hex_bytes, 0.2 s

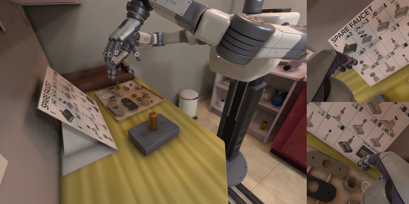R -199 298 765, 4 100 -4, -85 1 -52, 96, tips 15 -12 123, 23 106 124, 6 106 125, -10 40 67, -21 39 60. L -116 146 519, 0 100 0, 86 0 51, 96, tips 15 12 123, 21 -106 124, 4 -106 125, -13 -107 122, -28 -104 102. Base. Camera 1314, -3 54 84, 100 6 0

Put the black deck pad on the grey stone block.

8F38418E67F27D57AE000800800800800800800800800800800800800800800800800800800800800800000800800800800800800800800800800800800800800800800800800
